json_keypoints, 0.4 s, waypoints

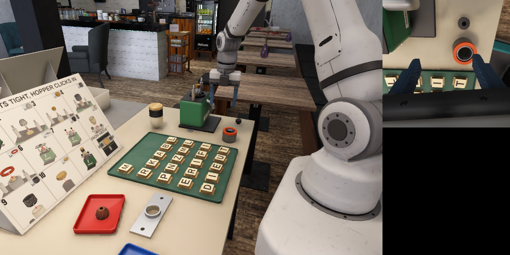R 482 -304 147, 1 0 -100, -94 -34 -1, 75. Base. Camera 107 525 500, 47 -75 -46, -84 -54 2
{"arm": {"points": [481.2, -303.6, 267.5, 526.6, -287.7, 147.8, 437.8, -320.2, 147.2]}, "base": [0.0, 0.0, 0.000]}

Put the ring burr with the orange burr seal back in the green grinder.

{"arm": {"points": [438.7, -289.5, 213.8, 467.7, -251.9, 93.9, 411.9, -328.3, 93.7]}, "base": [0.2, 0.0, 0.000]}
